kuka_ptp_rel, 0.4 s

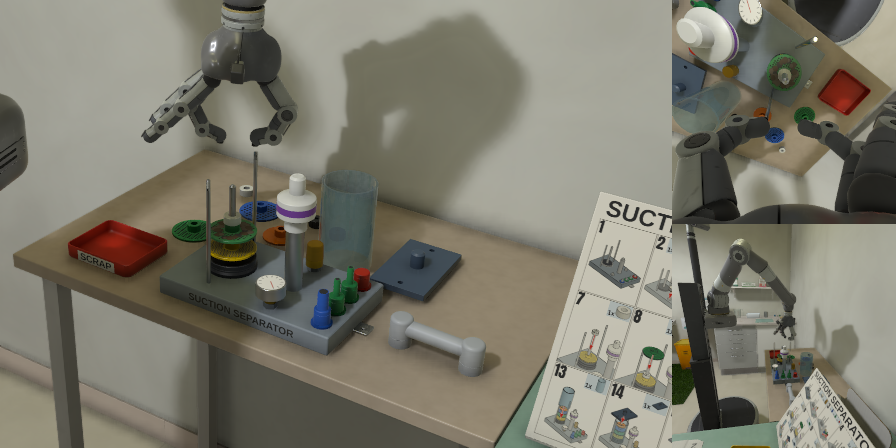R joints 69 45 50 113 -61 53 -107, 495 -226 220, 0 3 -100, -21 98 3, 34, tips 0 -30 158, 30 124 158, 0 27 160, -30 125 157. Torso joints 929. Base. Camera -741 -644 782, 86 18 -47, 24 -97 6

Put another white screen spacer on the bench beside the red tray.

PTP_REL {A1 1.23, A2 2.73, A3 -4.15, A4 5.45, A5 -5.74, A6 -8.30, A7 4.82}
GRIP(34.5)
